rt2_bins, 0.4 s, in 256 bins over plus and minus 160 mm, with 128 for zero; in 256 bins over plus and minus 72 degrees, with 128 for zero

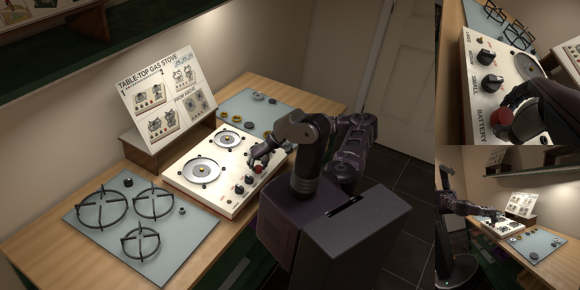R 450 -201 875, -1 -1 -100, 42 91 -1, 24, tips 13 21 104, 20 57 105, 5 58 105, -8 33 54, -18 33 49. Base. Camera -372 505 1873, 65 -41 -64, -53 -85 0

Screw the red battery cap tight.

0 128 129 128 127 128 66 228 128 128 128 128 128 128 127 127 129 128 128 126 128 128 126 128 128 128
